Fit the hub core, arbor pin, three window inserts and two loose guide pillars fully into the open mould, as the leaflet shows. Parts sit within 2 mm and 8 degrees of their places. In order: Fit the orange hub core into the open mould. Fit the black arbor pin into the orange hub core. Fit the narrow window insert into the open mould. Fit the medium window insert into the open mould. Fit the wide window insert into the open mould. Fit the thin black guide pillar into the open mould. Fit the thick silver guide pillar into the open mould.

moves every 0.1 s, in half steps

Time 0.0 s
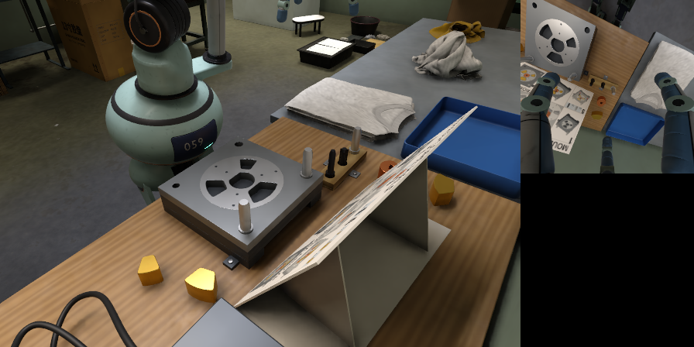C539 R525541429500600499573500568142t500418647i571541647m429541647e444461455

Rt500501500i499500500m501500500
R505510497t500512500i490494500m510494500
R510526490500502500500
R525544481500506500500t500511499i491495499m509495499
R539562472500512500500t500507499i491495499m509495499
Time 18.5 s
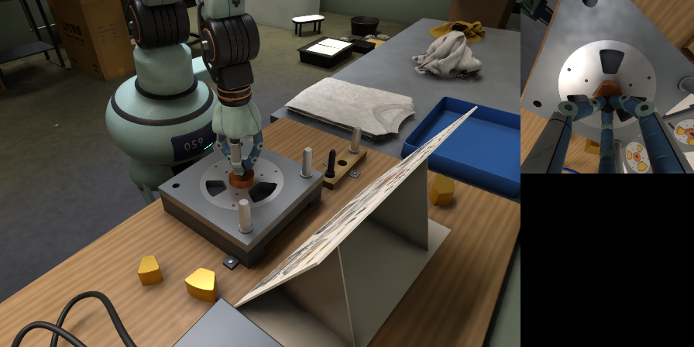C539 R488606386500600501583500445006t500490646i510506646m490505646e464471427

Rt500506497i491495495m509495495
Rt500499500i501500500m499500500
R500500500t500497500i502502500m497502500
Rt500495500i504503500m496502500
Rt500492500i506504500m493504500
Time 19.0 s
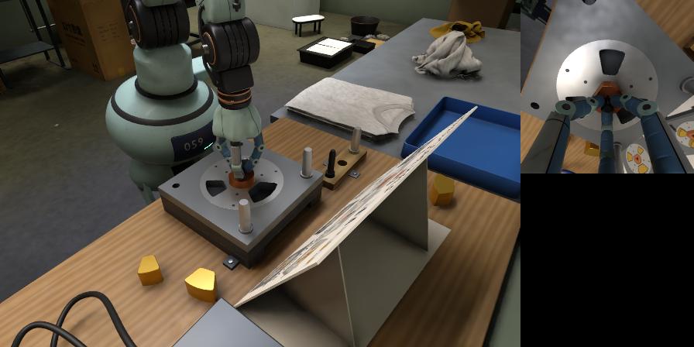C539 R488607386500600500583500445013t500486646i513507646m487507646e465471427

hold
Rm496502500
R500492500t500497500i503502500m497502500
R500476500
R498462500500502500500t500489500i509505500m491506500
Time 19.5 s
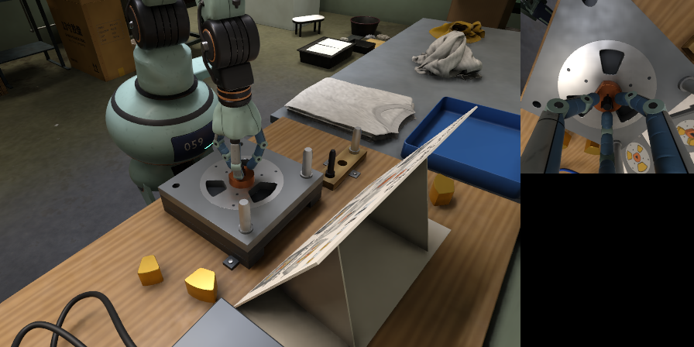C539 R488605386500600500583500445027t500478646i519511647m481511647e464470428

R497454497500504500500i509505500m491506500
R492462488500508500500t500491500
R481482475500514500500m496502500
R466506460500524500500
R453524444500540500500
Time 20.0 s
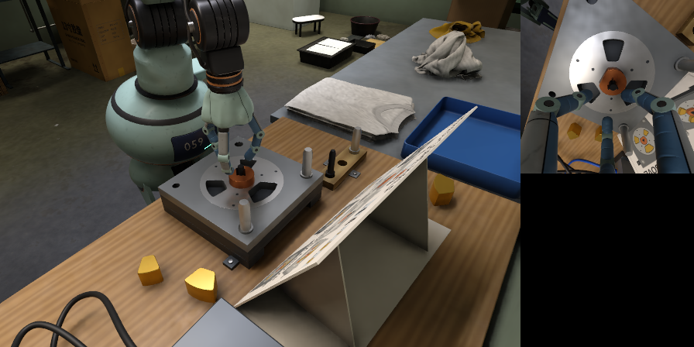C539 R483599381500600500576500435048t500467646i528516647m472516647e460469430

R447530435500558502500
R443530432500574502500
R446524437500582500500
R450520440498586500500
R451518442498586502500
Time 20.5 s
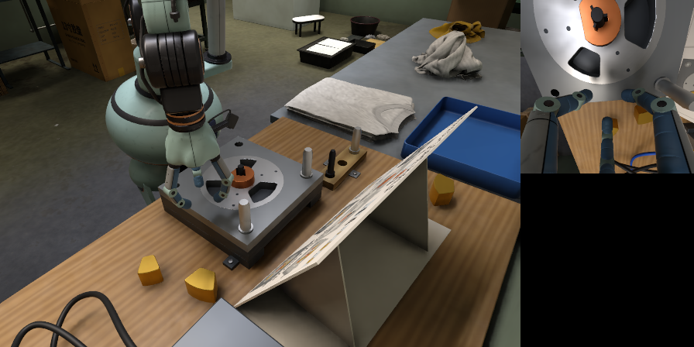C539 R469606364501600500518500402049t500467646i528516647m472516647e458475416

R451516442500586502500
R448514439500584502500
R441514432500580500500
R440516429500568500500
R447524435498550502500
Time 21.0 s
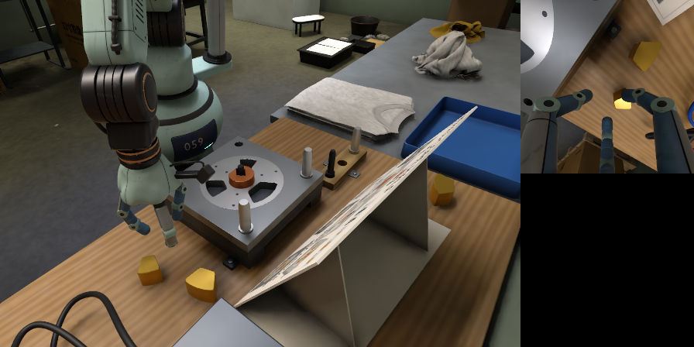C539 R454610346501600501446501416049t500467646i528516647m472516647e452482404

R459528452498534502500
R479530475498520502500
R492524490498510500500
R498512498
R500502500500500500500
